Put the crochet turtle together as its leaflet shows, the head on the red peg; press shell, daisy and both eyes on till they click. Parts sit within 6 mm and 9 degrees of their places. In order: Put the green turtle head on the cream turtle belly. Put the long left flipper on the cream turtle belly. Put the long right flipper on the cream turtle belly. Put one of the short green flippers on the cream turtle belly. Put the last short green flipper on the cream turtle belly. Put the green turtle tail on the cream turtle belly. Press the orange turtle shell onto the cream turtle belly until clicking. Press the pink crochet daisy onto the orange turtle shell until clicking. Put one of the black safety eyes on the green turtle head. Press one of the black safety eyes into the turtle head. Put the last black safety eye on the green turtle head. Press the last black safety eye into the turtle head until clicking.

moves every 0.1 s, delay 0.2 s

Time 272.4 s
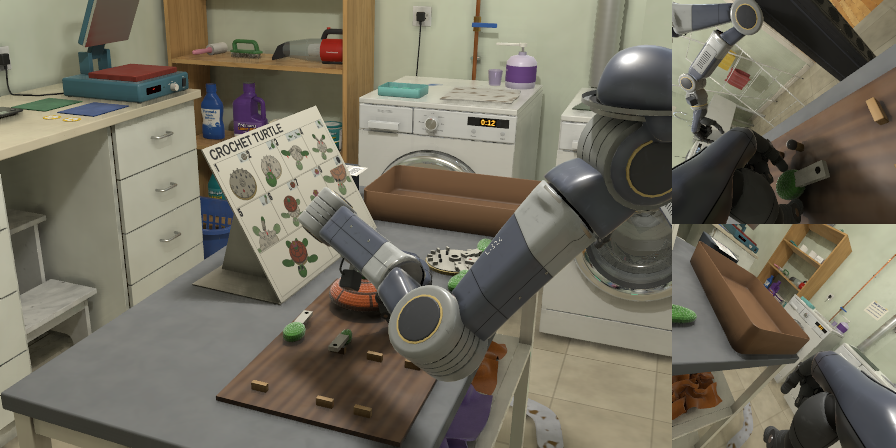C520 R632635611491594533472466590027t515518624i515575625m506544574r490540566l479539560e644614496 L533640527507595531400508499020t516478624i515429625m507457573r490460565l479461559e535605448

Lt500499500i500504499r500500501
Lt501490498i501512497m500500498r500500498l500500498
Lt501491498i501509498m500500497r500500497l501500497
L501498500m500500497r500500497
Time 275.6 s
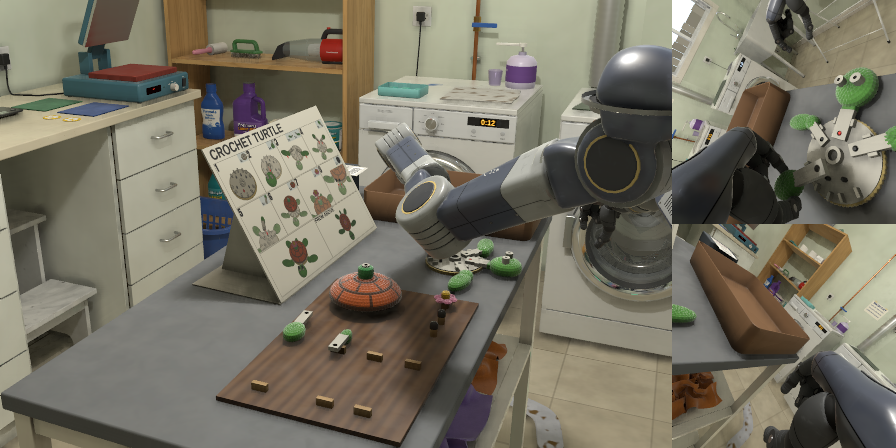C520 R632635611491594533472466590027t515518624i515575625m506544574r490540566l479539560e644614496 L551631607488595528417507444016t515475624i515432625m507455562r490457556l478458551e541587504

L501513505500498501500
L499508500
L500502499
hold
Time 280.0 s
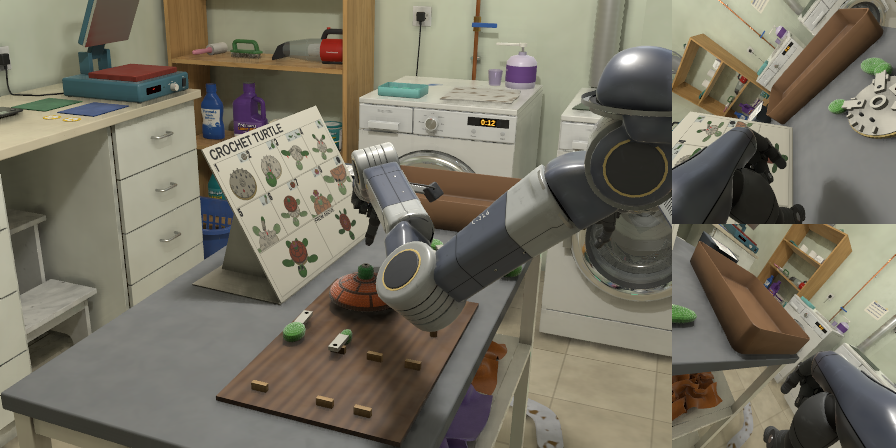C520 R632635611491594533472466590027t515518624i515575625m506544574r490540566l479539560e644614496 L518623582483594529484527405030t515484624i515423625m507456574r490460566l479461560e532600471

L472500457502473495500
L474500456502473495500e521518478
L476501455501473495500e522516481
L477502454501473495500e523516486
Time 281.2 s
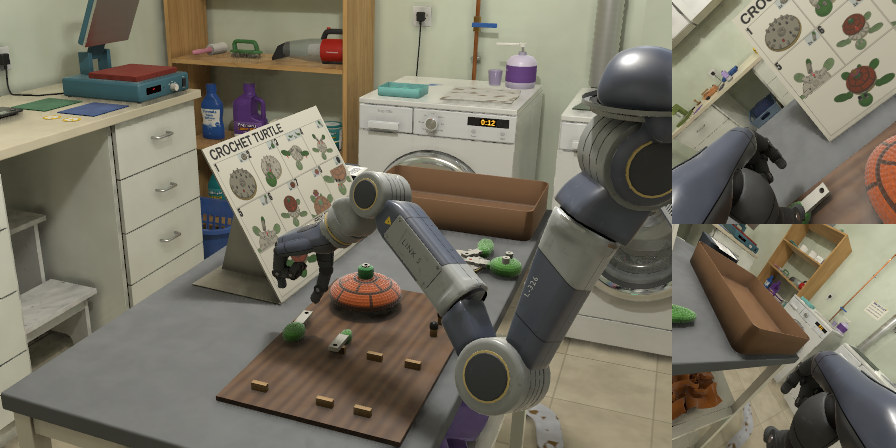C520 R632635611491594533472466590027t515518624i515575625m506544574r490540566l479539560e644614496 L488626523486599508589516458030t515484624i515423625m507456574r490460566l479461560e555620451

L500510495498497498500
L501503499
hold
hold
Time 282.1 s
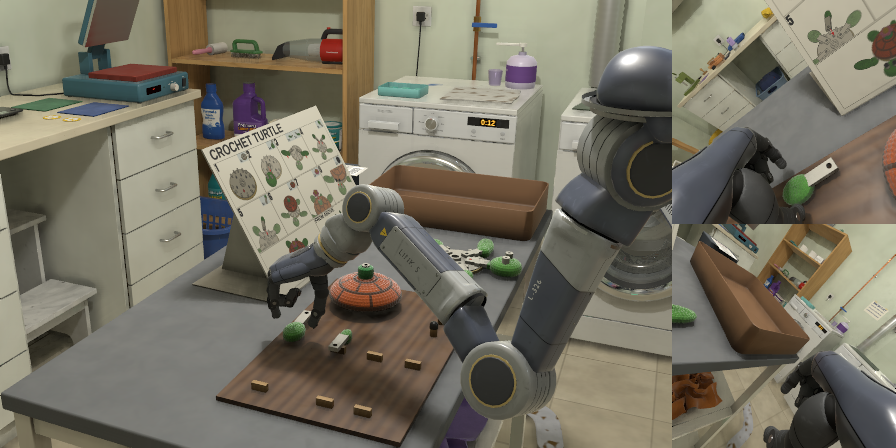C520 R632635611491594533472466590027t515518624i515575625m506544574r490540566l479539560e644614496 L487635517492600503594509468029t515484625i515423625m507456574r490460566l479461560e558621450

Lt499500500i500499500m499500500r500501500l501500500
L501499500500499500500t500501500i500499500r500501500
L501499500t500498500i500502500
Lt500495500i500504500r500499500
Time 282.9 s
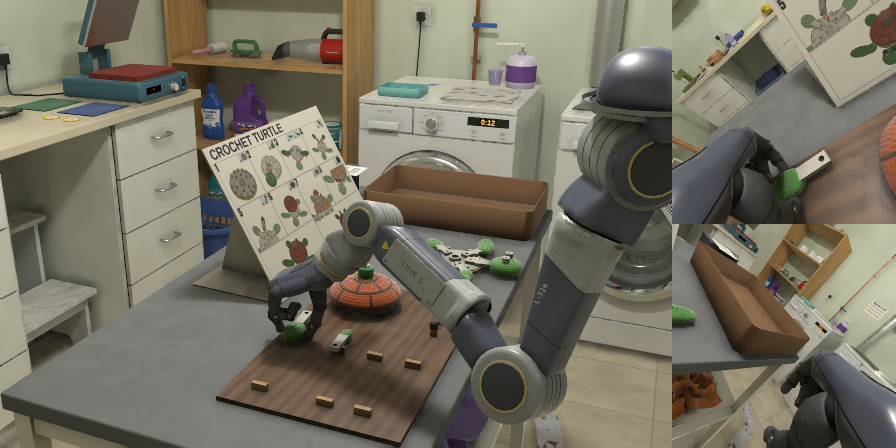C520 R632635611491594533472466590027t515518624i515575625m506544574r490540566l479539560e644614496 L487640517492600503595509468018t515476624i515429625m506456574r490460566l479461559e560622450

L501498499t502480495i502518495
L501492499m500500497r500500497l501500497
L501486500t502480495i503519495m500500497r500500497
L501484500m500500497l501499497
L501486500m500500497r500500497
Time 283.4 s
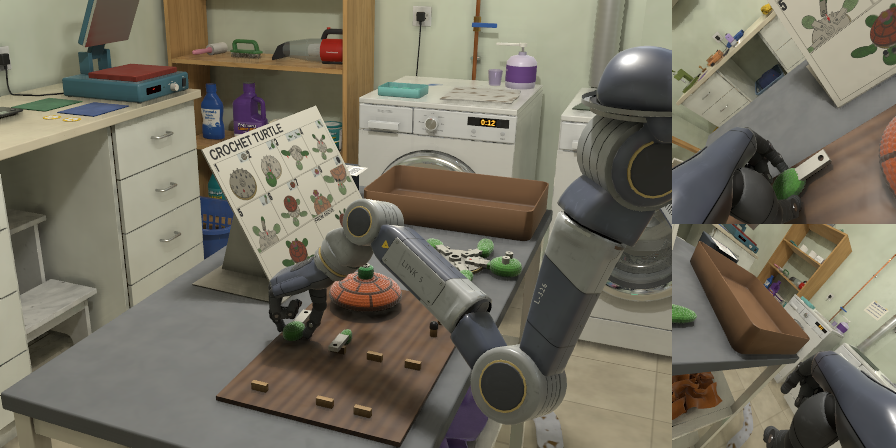C520 R632635611491594533472466590027t515518624i515575625m506544574r490540566l479539560e644614496 L487639517492600503595509469016t515474624i515431625m507456571r490460563l479461557e560622450

L501491500m500500497l500500498
Lm500500497r500499497l500500498
hold
Lm500500497r500499498l500499498
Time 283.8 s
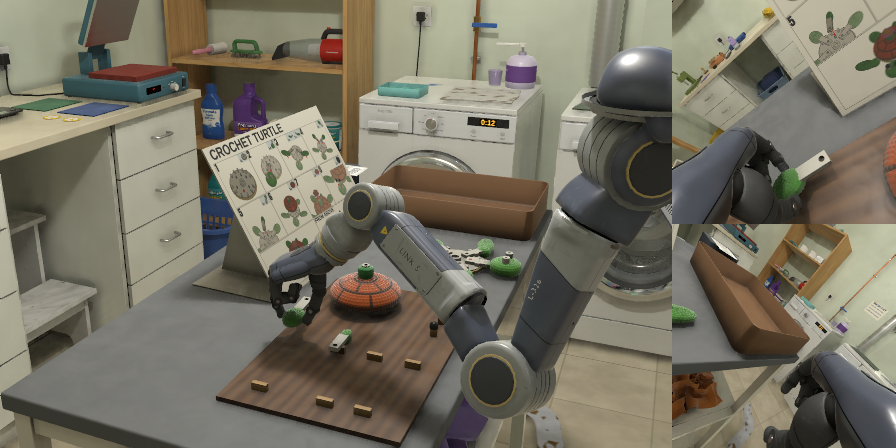C520 R632635611491594533472466590027t515518624i515575625m506544574r490540566l479539560e644614496 L487633517492600503594509468015t515474624i516431625m506456567r490460560l479460554e557621451

L501498501500501500500
L505491505501503502500t502481494m500499498r499499498l500499499
L511482511504505505500
L519474520506507507500
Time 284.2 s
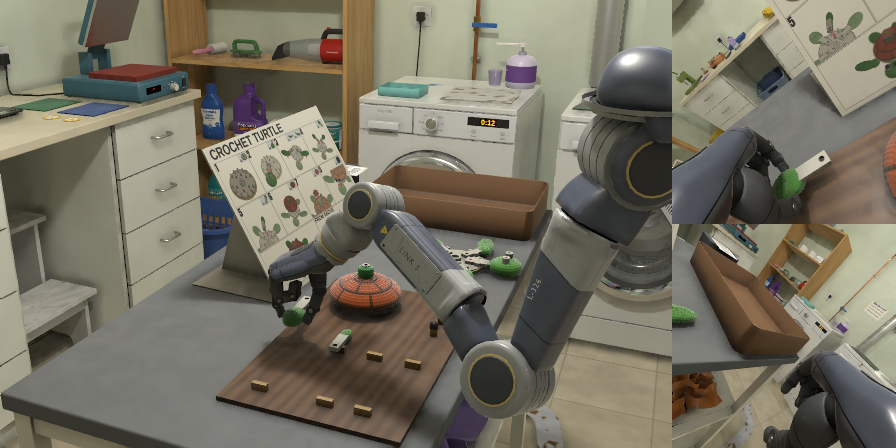C520 R632635611491594533472466590027t515518624i515575625m506544574r490540566l479539560e644614496 L487633517492600503594509468015t515474624i516431625m507456564r490459557l479460552e557621451

L524471527507510509500r500499499l500499499e501500502
L528473532506512508500
L530479534505513507500
L531486538505514505500
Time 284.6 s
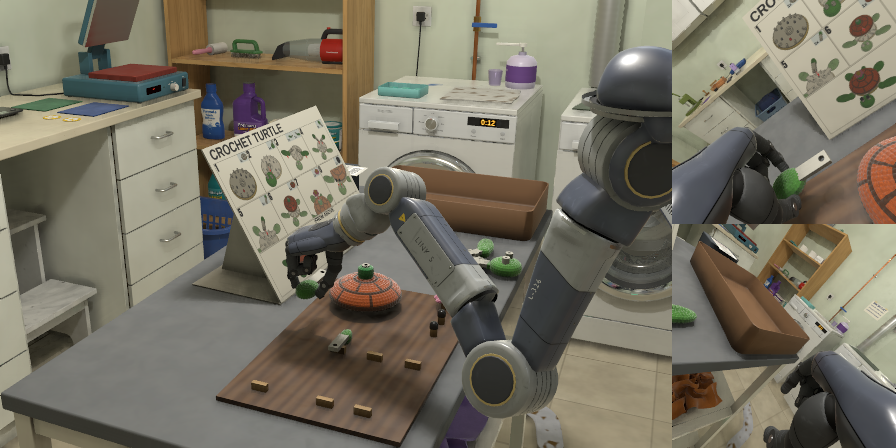C520 R632635611491594533472466590027t515518624i515575625m506544574r490540566l479539560e644614496 L494623526483598512589521459016t515474624i516431625m507455563r490458556l478459551e558621451

L532492539503515503500
L532496540502515502500e490495509
L532498540501515502500e487493511
L532499540500515501500e485492515
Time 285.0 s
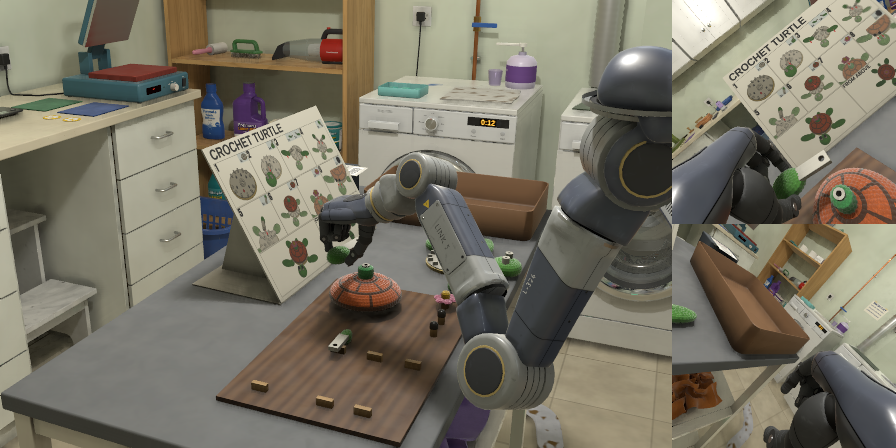C520 R632635611491594533472466590027t515518624i515575625m506544574r490540566l479539560e644614496 L507616542479595522577530443016t515474624i516431625m507455563r490457556l478458550e556621455

L533501540499515500500e484490519
L532502540498515500500e483488522
L531504540497515499500e483486525
L530510539495514498500e485485528
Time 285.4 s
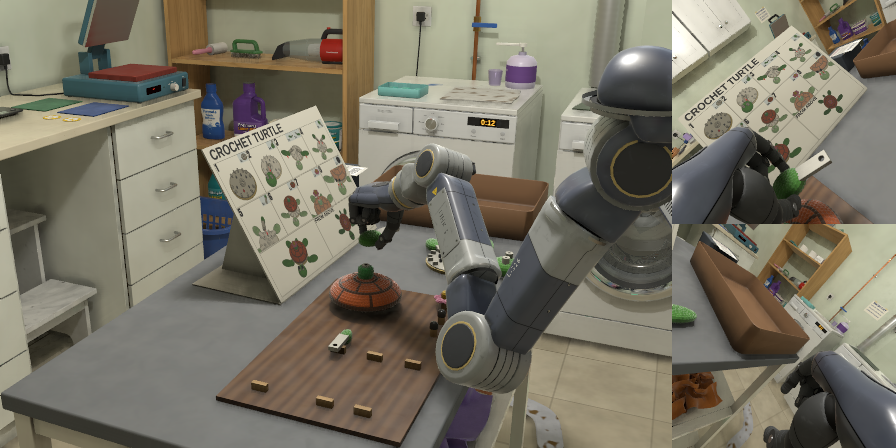C520 R632635611491594533472466590027t515518624i515575625m506544574r490540566l479539560e644614496 L520616560483595526562531427016t515474624i516431625m507455563r490457556l478458550e550617461

L529518537493514497500e489484529
L526526533491512496500
L521531528490510495500
L515529521492508496500
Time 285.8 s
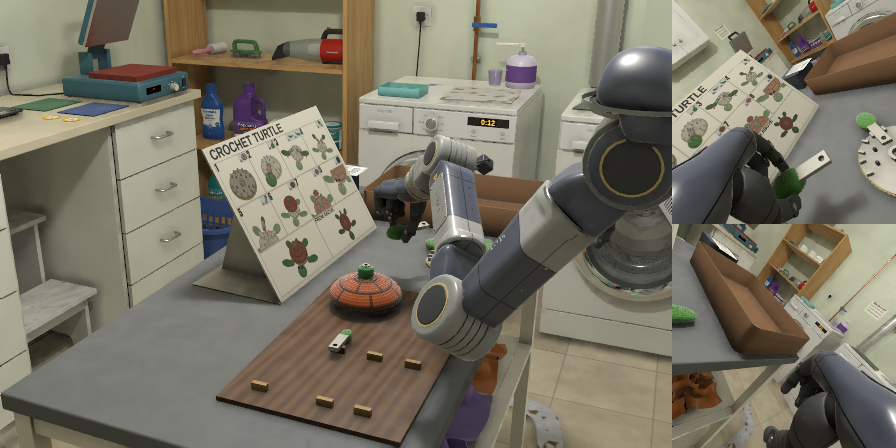C520 R632635611491594533472466590027t515518624i515575625m506544574r490540566l479539560e644614496 L533621577490597520545523414016t515474624i516431625m507455563r490457556l478458550e543611473

L510523514494505497500
L506519506
L502514502499501500500
L501508499
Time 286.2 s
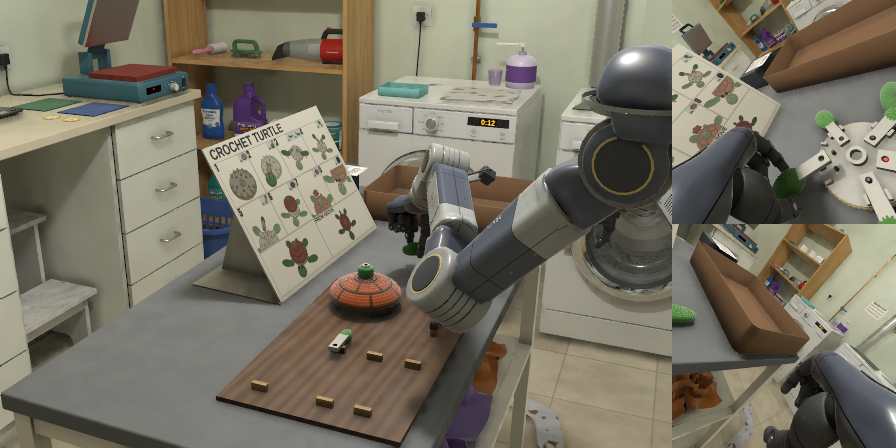C520 R632635611491594533472466590027t515518624i515575625m506544574r490540566l479539560e644614496 L541634587498600508535508407016t515474624i516431625m507455563r490457556l478458550e543606483

L500502499
hold
hold
hold
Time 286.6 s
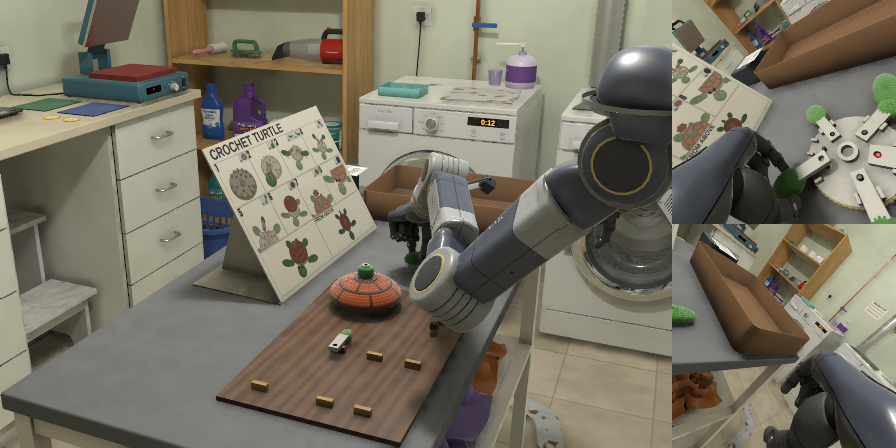C520 R632635611491594533472466590027t515518624i515575625m506544574r490540566l479539560e644614496 L541638588498600507534507406016t515474624i516431625m507455563r490457556l478458550e544607483

hold
L501502498
L501504496
L501505497
L501504499
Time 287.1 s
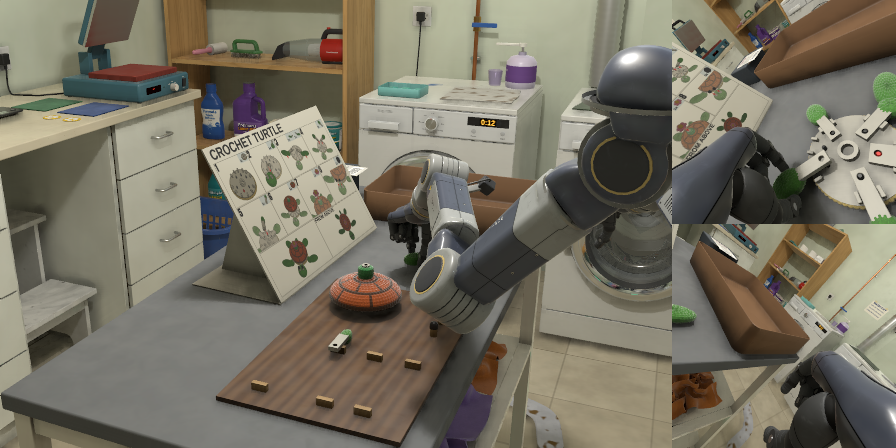C520 R632635611491594533472466590027t515518624i515575625m506544574r490540566l479539560e644614496 L541639587498600507534507406016t515474624i516431625m507455563r490457556l478458550e544607483

L500503501
L500502502
L500501501
L501501499
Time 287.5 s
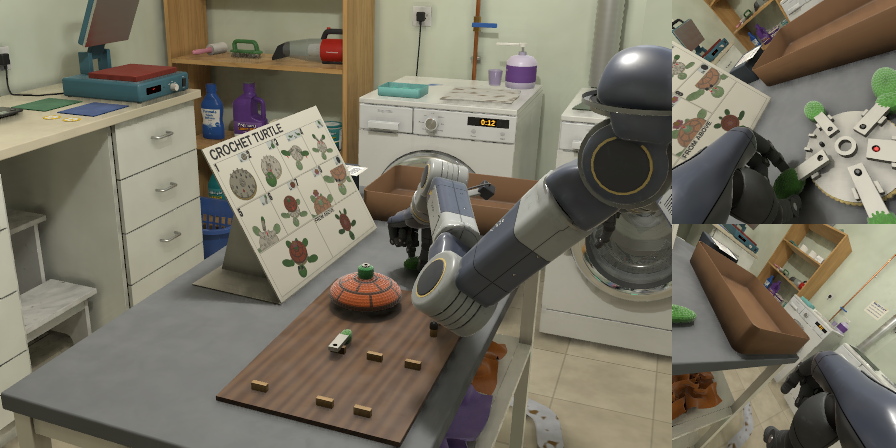C520 R632635611491594533472466590027t515518624i515575625m506544574r490540566l479539560e644614496 L541640587498600507534507406016t515474624i516431625m507455563r490457556l478458550e544608482

L501502498
L501502499
hold
hold
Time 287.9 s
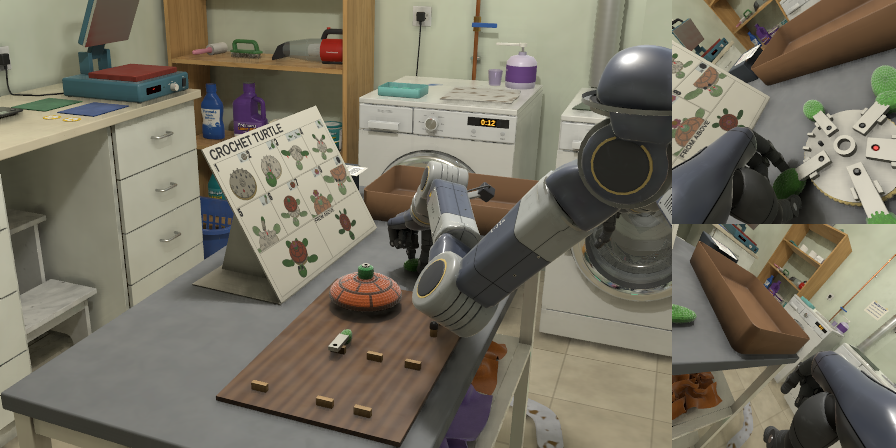C520 R632635611491594533472466590027t515518624i515575625m506544574r490540566l479539560e644614496 L541641587498600507534507406016t515474624i516431625m507455563r490457556l478458550e545608482

Lt503481494
hold
Rt500504500i500496500 Lt502486496i501515496
Rt500505500i500495500 Lt500495499i500505499
Ri500495500 Lt499501500i500499500
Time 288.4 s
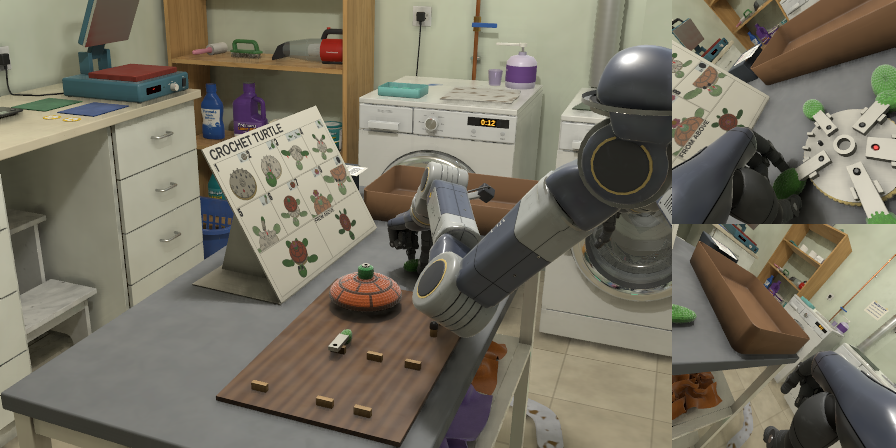C520 R632635611491594533472466590026t515518624i515575625m506544574r490540566l479539560e644614496 L541642588498600507534507406016t516474624i516431625m507455563r490457556l478458550e545608482

Rt500501500i500499500 Lt500502500i501498500
Rt500505499i500495499l500500499 Lt500503500i501497500
Rt500502500i500498500l500501500 Lt500504500i500496500
Rt500504499i500495499l500500499 Lt500505500i499495500m500501505r500500503l500501503
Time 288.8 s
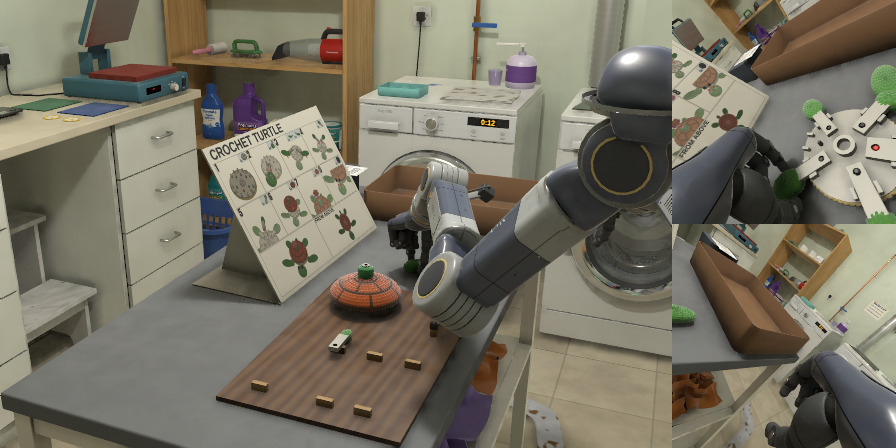C520 R632635611491594533472466590020t515522624i515571625m507544574r490540566l479539560e644614496 L541642588498600507534507406020t515476624i516429625m507455563r490457556l478458550e545608482

Rt500511498i501489498m500500497r500500498l500500498 Li499498500m500501506r500501503
Rt500502500i500498500m500500501r500501500l500499500 Li499499500m500500506r500502507l501502506
Rt499497501i499504501r500500501l500500501 Lm500500506r500501503l501501503
Lt500501500m500500505r500500502
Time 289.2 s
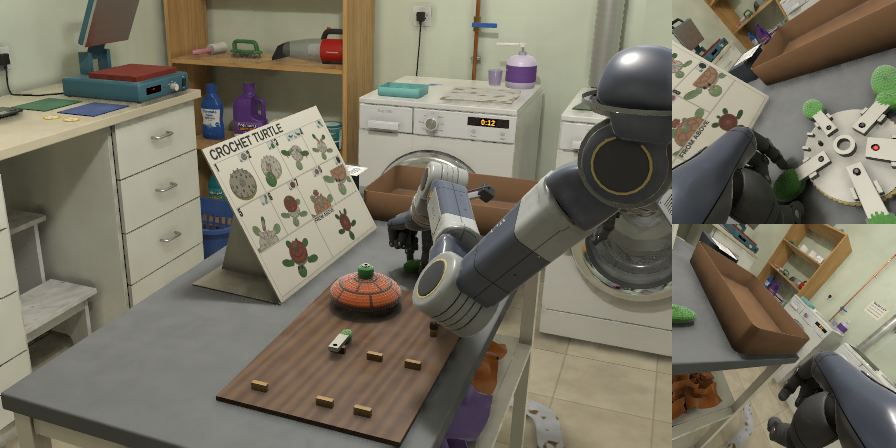C520 R632635611491594533472466590007t515531623i516562624m507544572r490540565l479539558e644614496 L541642588498600507534507406026t515481624i515424625m507456568r490458558l478459553e545608482

Rt500496501 Lr500500502l500500502
L500498499m500500502
Ri500501500 L500489497r500500502
L499480493501499500500r500500502l500500502
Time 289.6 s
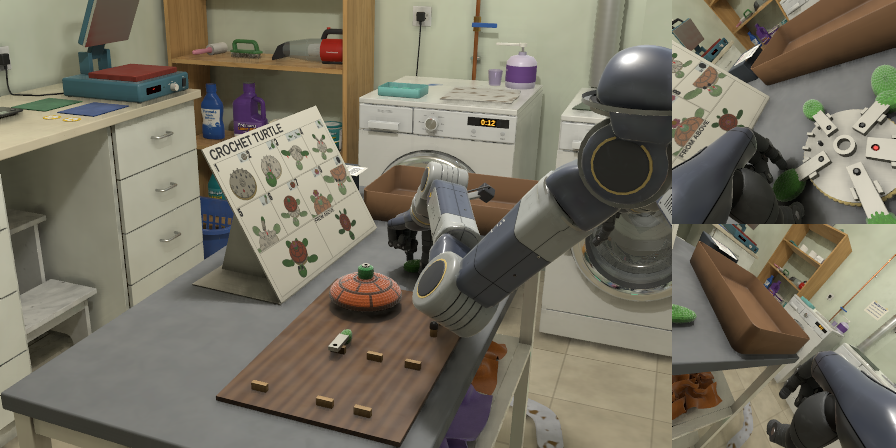C520 R632635611491594533472466590016t515525624i515568625m507544575r490540566l479539560e644614496 L541642588498600507534507406027t515482624i515424625m506456573r490459563l478460557e545608482

L496478480501496500500r500500502e495502487
L493482465502493501500e499510474
L491484454502492501500r500501501l501500501
L490485448502491501500
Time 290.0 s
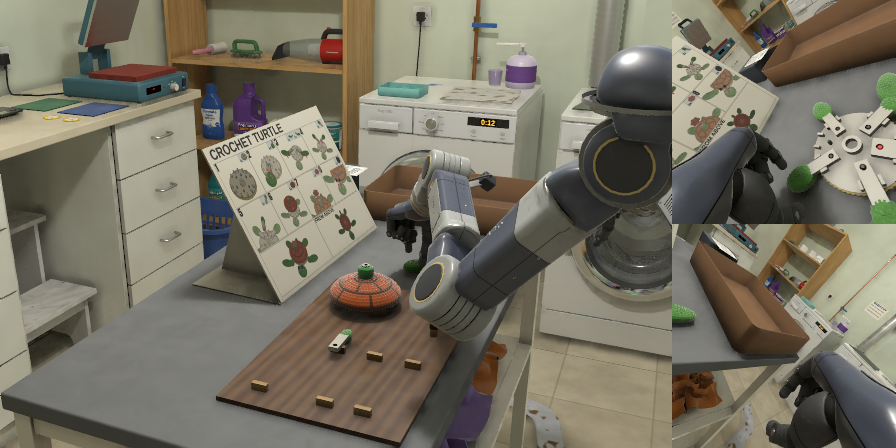C520 R632635611490594533472466590017t515524625i515569625m507544575r490540566l479539560e644614496 L540634582498600509538509408027t515482624i515424625m507456574r490459565l478461559e544608480

L490486447502491502500
R499499499 L490487447502491502500
R489497498500499501500 L489487447502490502500
R478493496500498501500 L489487447502490502500e532515471
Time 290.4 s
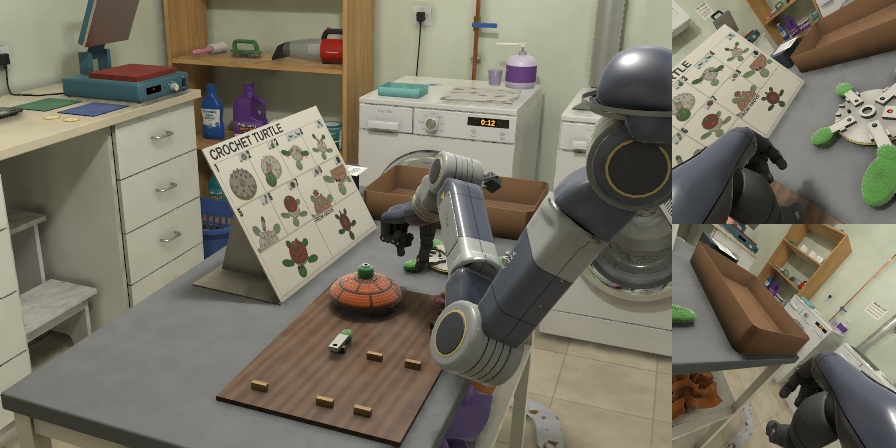C520 R632635611491594533472466590017t515524625i515569625m507544575r490540566l479539560e644614496 L535628560494599513549514414027t515482624i515424625m507456574r490460566l479461560e549617464

R465489494500497500500 L490487447501491502500
R456487492500496500500 L490487447501491502500
R452486491500496500500e494500503 L490487447501491502500
R451486490500496500500e491501505 L490488447501490502500
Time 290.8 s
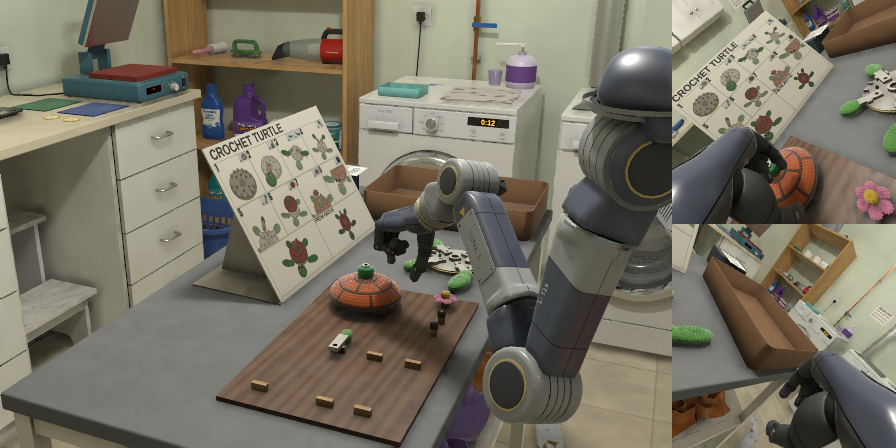C520 R620631609489594532469466589017t515524625i515569625m507544575r490540566l479539560e644614496 L530622537489598515561519423027t515482624i515424625m507456574r490460566l479461560e565624451

R451486489500495500500e491503506 L490488447501490502500
R451486486500493500500e491503507 L489488447501491503500
R452488482500492500500e491500504 L489488447501491503500
R453489479499492500500e489497500 L490489447501490503500
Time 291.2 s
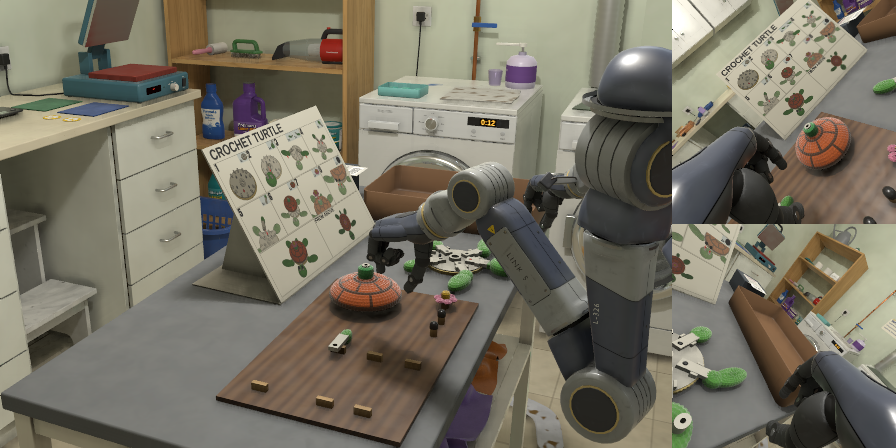C520 R598625604487594531463466587017t515524625i515569625m507544575r490540566l479539560e640614498 L526616515484597516570523433027t515482624i515424625m507456574r490460566l479461560e589628452

R454491475499492500500e488494497 L490489446502490503500
R456493472499491500500e490492493 L490488447501490502500
R458494468499490499500 L490488447501491502500
R460495466499489499500 L490489447501491503500
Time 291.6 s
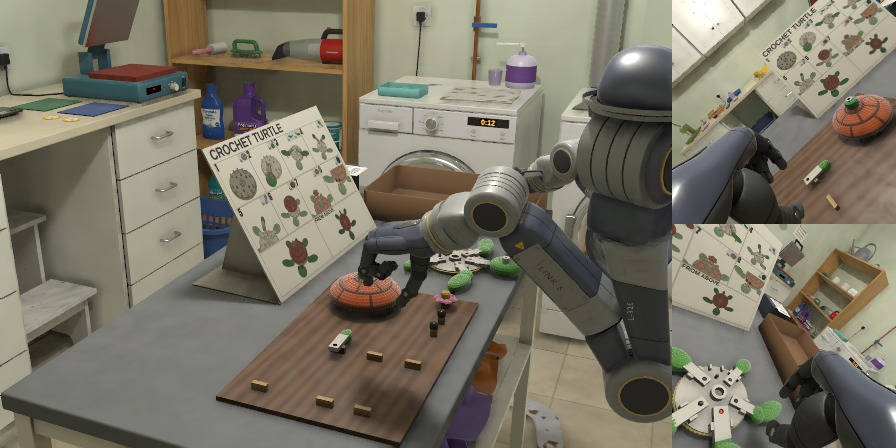C520 R578621594485595528453468582017t515524625i515569625m507544575r490540566l479539560e635613498 L521611492477596517578528445027t515482624i515424625m507456574r490460566l479461560e602627462

R462497464499489499500 L490489447501490503500
R465498462498489499500 L490489448501490503500
R466499461498488499500 L490489448501490503500
R466499461498488499500 L490489448501490503500
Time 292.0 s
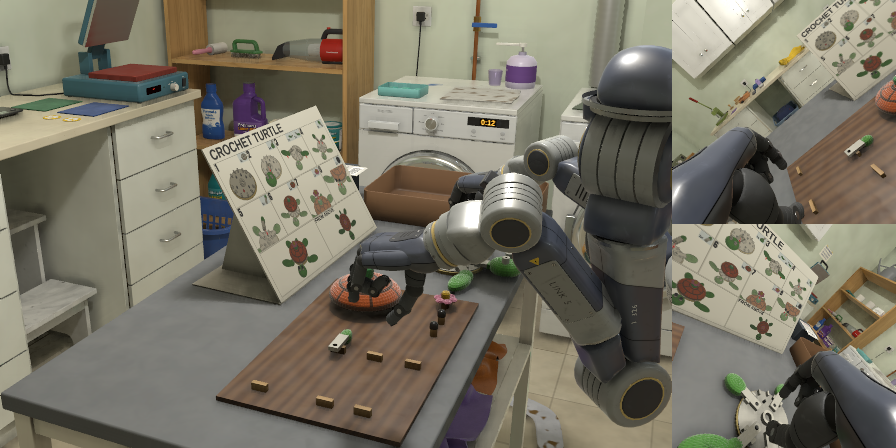C520 R560620579483596524440471574017t515524625i515569625m507544575r490540566l479539560e632609494 L516606469471595515584532457027t515482624i515424625m507456574r490460566l479461560e596627460

R465499461498488499500 L490489448501491503500e478500478
R465499462498489499500 L490490448501491503500e477499480
R466499462498489499500 L490490450501491503500e479497480
R466498461499488499500 L490489449500490503500
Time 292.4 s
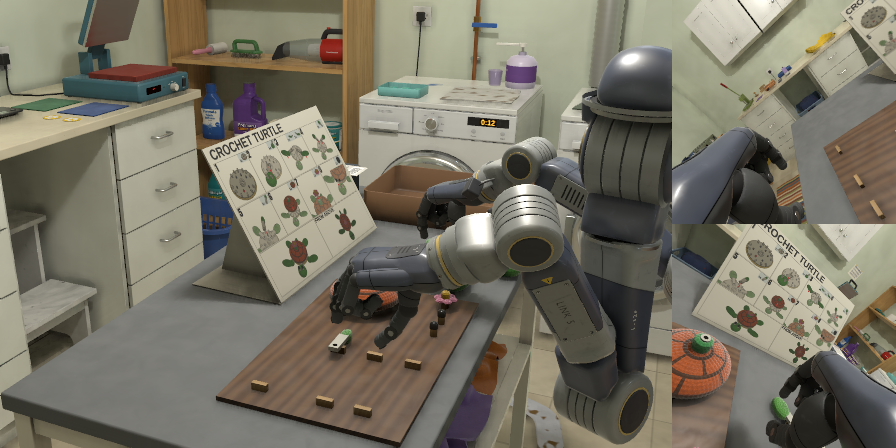C520 R545619561481597518427474563017t515524625i515569625m507544575r490540566l479539560e630605490 L511602446465593512588537469027t515482624i515424625m507456574r490460566l479461560e587628452

R466498461498488499500 L491489448500490503500e481494480
R466499462498489499500 L491490448500490503500
R467501461498490499500 L490490449500490504500
R468503460498491498500e486490500 L490490448500490504500
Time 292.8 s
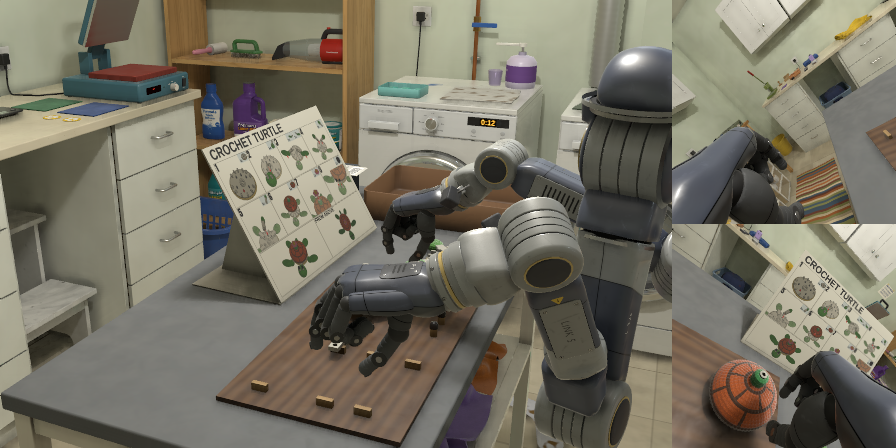C520 R529619544481597512416478550017t515524625i515569625m507544575r490540566l479539560e625600488 L506597423459591508589541483027t515482624i515424625m507456574r490460566l479461560e578626442

R470506458497493496500e485496506 L490490448500490503500e484491481
R473511458497495495500e485495507 L491491449500490503500e481489484
R476514460497497495500e485490503 L491491451500490504500
R479514464497498495500e485488502 L491492454500491503500
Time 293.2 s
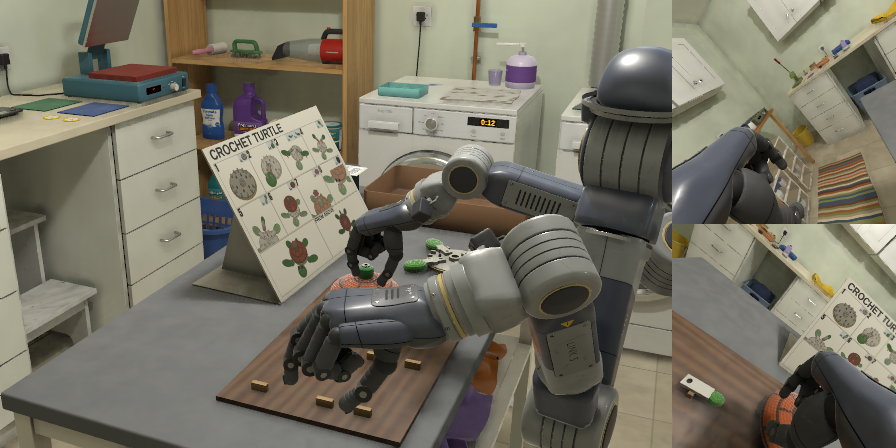C520 R515622526485599507410484540017t515524625i515569625m507544575r490540566l479539560e619595488 L501593400454589502589546496027t515482624i515424625m507456574r490460566l479461560e571622433

R487515475498499497500 L494493464499493502500
R495515487499499499500 L497495476499495502500
R500510497499500500500 L499497489
hold
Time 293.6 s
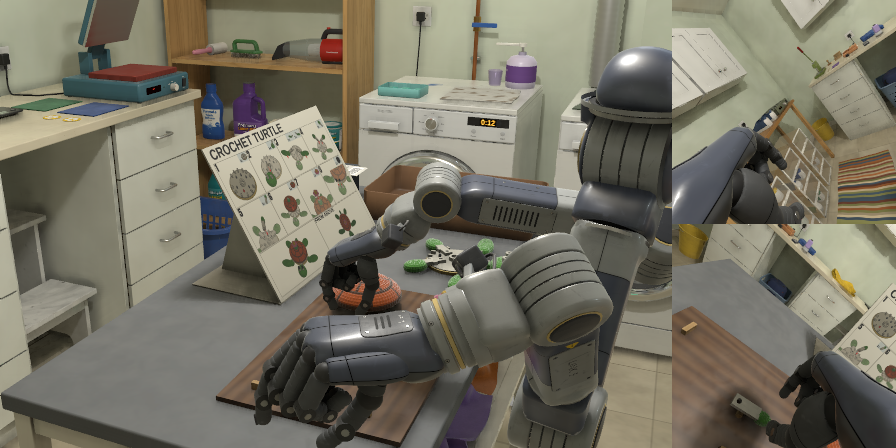C520 R507628512492600504408491538017t515524625i515569625m507544575r490540566l479539560e613592489 L497590382451587497587549506027t515482624i515424625m507456574r490460566l479461560e566617426

hold
hold
L502499500
hold
R501504499500499500500
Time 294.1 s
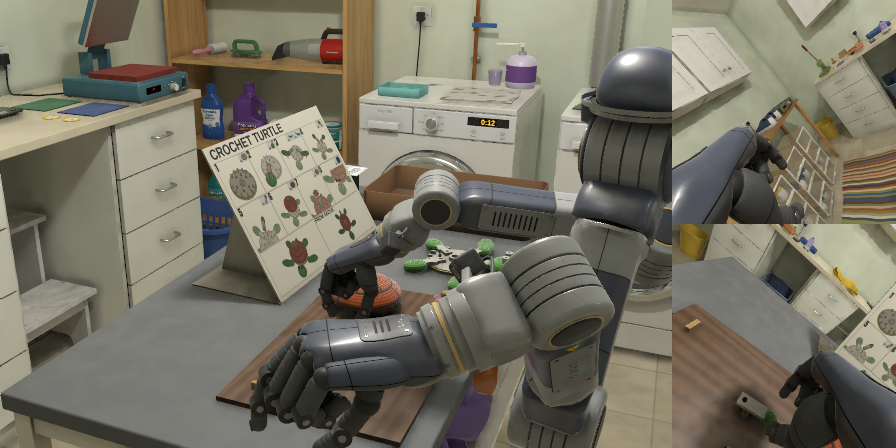C520 R507630512492600503408491539017t515524625i515569625m507544575r490540566l479539560e613592490 L497590380451587496587550507027t515482624i515424625m507456574r490460566l479461560e565617425

R500513498
R500519499500499500500t500503500i500499500 L501499500
R501518500t501508499i501494499m500500498r500500499l500500499
R501513500t500503500i500499500m499500500r499500500l501500500
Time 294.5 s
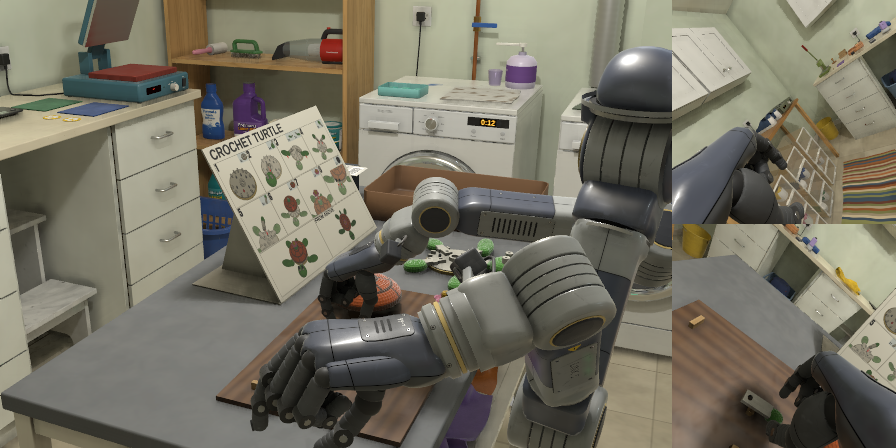C520 R507634511492600503408492538017t515525625i515569625m507544575r490540566l479539560e613593490 L497590380451587496587550507027t515482624i515424625m507456574r490460566l479461560e565617425

Rt500507498i500494499m500500499r500500499l500500499
Rt499499500i499500500m500500501r500500501l500500501
R502499500t500504499i500497499m500500499r500500499l501500500
Rt500499501i500500501m500500501r500500501l500500501
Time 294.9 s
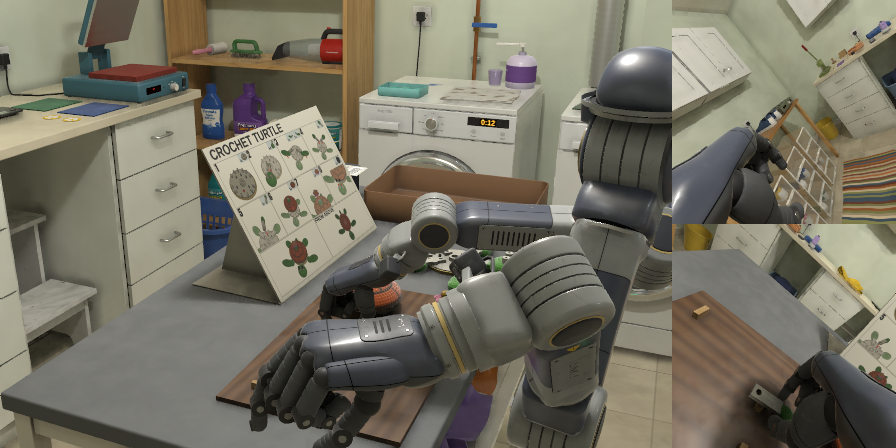C520 R507639511492600503408491537007t515531624i515564625m506544574r490540566l479539559e613595492 L497590380451587496587550507027t515482624i515424625m507456574r490460566l479461560e565617425

Rt500502501i500498501
Rt500502501i500498501
Rt500504500i501495500
Rt500505500i501494500
Rt500503499i500497499r500500499
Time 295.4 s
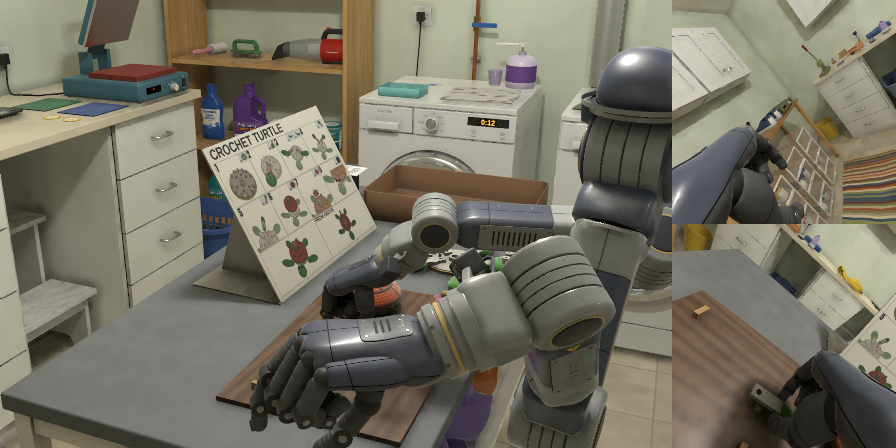C520 R507639511492600503408491537006t515532625i515563626m506543574r490540567l478539560e613595492 L497590380451587496587550507027t515482624i515424625m507456574r490460566l479461560e565617425

Rt501508497i501492497m500500498r500500498l501500498
Rt501513495i502487495m500500497r500500497
R501496500t501515495i502486495m500500497r500500497l501501497
R501489500m500500497r500500497
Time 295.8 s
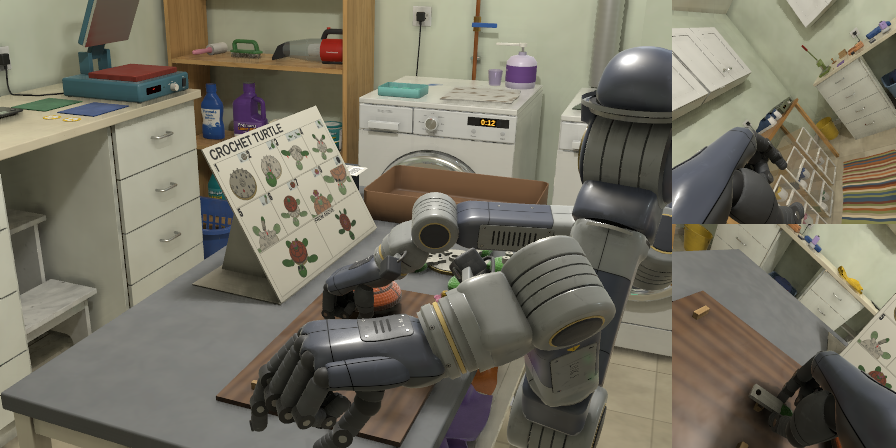C520 R507639511492600503408491537004t515534625i516561626m506544574r490540566l478539560e613595492 L497590380451587496587550507027t515482624i515424625m507456574r490460566l479461560e565617425

R501484500m500500497r500500497l501500497
R501484500m500500497r500500497l500500498
R502489500m500500497r500500497l500500498
R502494500m500500497r500500497l500500498
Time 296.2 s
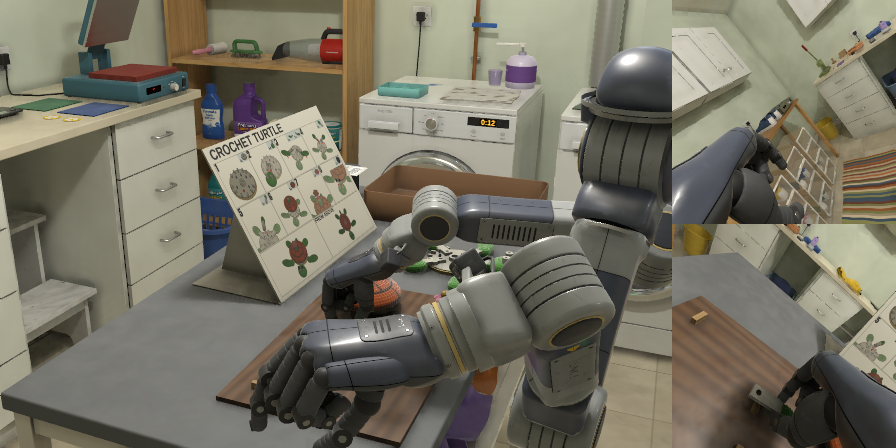C520 R507635511492600503408491537003t515534624i516560625m507544570r490540562l479540556e613593491 L497590380451587496587550507027t515482624i515424625m507456574r490460566l479461560e565617425

hold
Rm500500497r500501498l500501498
hold
R506498505500500501500m500500497l500501498
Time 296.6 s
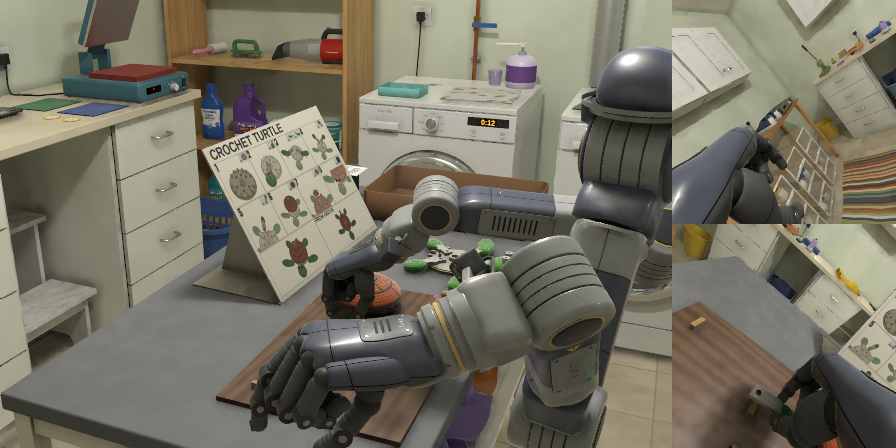C520 R507632511492600503408491537003t515534624i516560625m507544567r490540558l479540553e613592490 L497590380451587496587550507027t515482624i515424625m507456574r490460566l479461560e565617425

R514495511501500502500m500501498r500501499
R524492519502500504500
R533489527503500506500e529522499
R538488532503500507500t502514495r499501499l500501500e532526503
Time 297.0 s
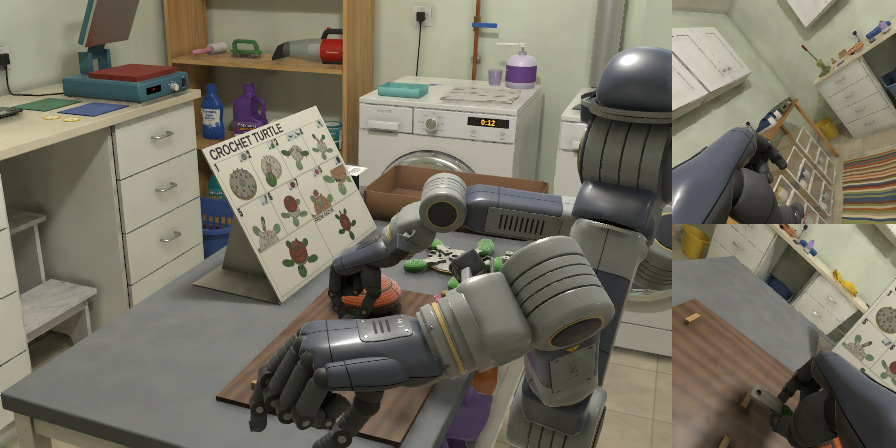C520 R510631514490599504408489537003t515534624i516560625m507545563r490541557l478541551e615594489 L497590380451587496587550507027t515482624i515424625m507456574r490460566l479461560e565617425

R540488534503500507500e532525506
R539489535503500506500e530524510
R538491536503500505500
R537493538503500505500
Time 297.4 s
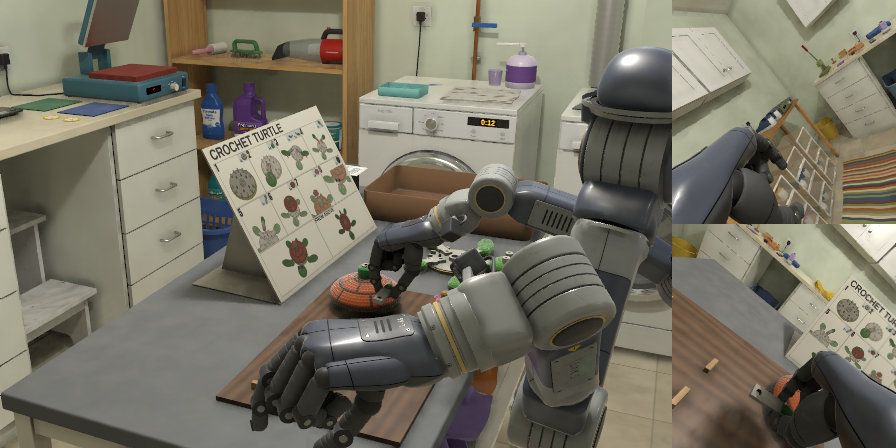C520 R526626528479597508410477536003t515535624i516560625m507545563r490542556l478542551e629604490 L497590380451587496587550507027t515482624i515424625m507456574r490460566l479461560e565617425

R537495539503499505500
R535497540504499504500e525525530
R533498541504499503500
R532500542504498502500
